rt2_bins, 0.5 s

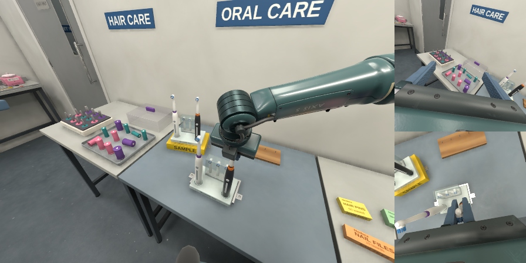R 425 -133 218, 39 -23 -89, -53 -85 -2, 12. L 413 464 392, 97 11 -19, 12 -99 4, 110. Base. Head -3 34. Camera 117 -5 520, 82 -4 -57, -5 -100 0

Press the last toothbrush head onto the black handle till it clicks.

0 128 128 117 128 128 128 255 128 128 128 128 128 128 0 128 128 128 128 128
